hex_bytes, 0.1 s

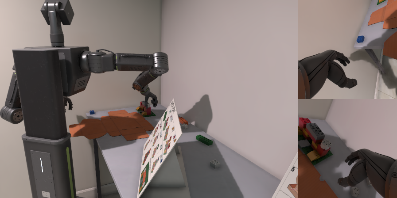R 10 466 1474, 0 100 1, 82 0 58, 48, tips 13 9 105, 20 70 105, 5 69 106, -8 34 55, -18 33 49. L -572 501 1512, 0 100 0, -27 0 -96, 49, tips 13 -8 104, 20 -70 106, 5 -70 105, -8 -34 55, -18 -33 50. Base. Camera 570, 0 27 96, 100 0 0

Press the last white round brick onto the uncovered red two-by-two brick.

6F081486E7F67FA77C6868008008008008008008008008008008008008008008008048017FF80080080063F800800800800800800800800800800800800800800800800800800
